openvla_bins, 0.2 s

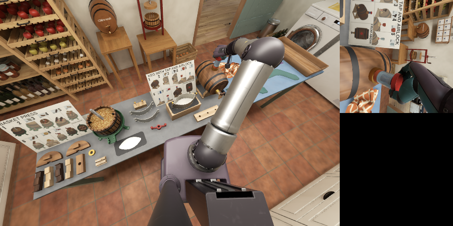R 367 -407 840, 44 -10 89, -86 -34 38, 18, tips 17 24 124, 15 67 124, 7 45 63, -11 43 56, -22 42 50. Base. Camera 911, 0 -45 -90

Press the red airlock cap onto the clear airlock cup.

128 127 126 128 128 128 6 128 128 128 128 128 128 128 128 128 128 128 128 128 128 128 128 128 128
